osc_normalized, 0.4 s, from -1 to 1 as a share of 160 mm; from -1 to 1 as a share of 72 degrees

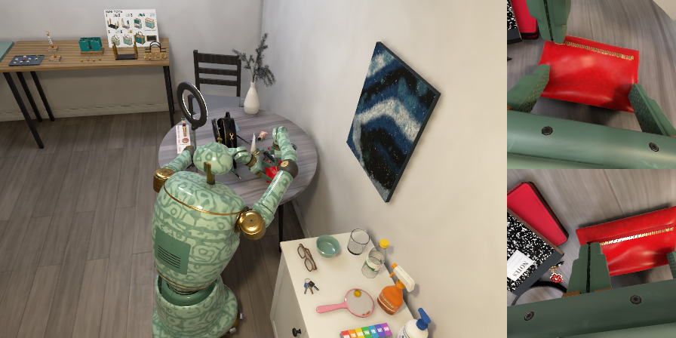R 721 -87 43, 0 0 -100, -84 -54 0, 1. L 654 -75 20, 43 -64 -64, -84 -54 -2, 96. Base. Camera -612 -643 1306, 65 34 -68, 51 -86 5

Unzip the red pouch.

[-0.039, -0.025, 0.004, 0.000, 0.000, 0.000, 1.00, 0.000, 0.000, 0.000, 0.000, 0.000, 0.000, -0.76, 0.000, 0.000, 0.000]
